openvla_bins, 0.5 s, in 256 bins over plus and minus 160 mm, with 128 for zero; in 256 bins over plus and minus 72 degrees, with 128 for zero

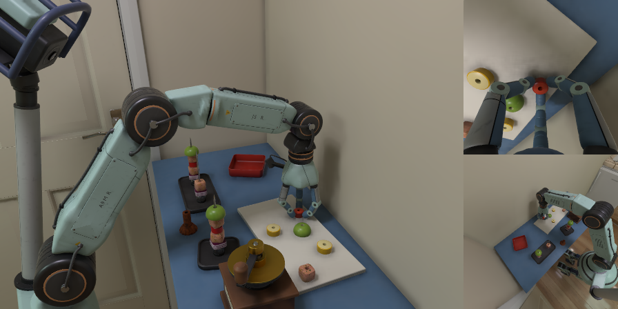R 175 145 994, 5 89 44, 93 -20 30, 22, tips 0 -19 147, 16 9 147, -16 9 147. Base. Camera 605, -5 -90 -44

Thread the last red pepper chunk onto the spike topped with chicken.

115 101 120 131 129 121 13 128 128 128 128 128 128 128 128 128 128 128 128
